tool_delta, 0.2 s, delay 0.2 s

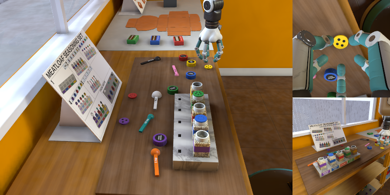R 278 590 1290, 0 100 -1, 4 -1 -100, 55, tips 0 -35 146, 34 -11 146, 21 29 146, -21 29 146, -34 -11 147. Base. Camera 660, -2 53 85, 100 4 0

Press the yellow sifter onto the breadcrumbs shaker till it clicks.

R500498512501500500499t500500499i501500500m500500499r500500500l499500500 B500500500
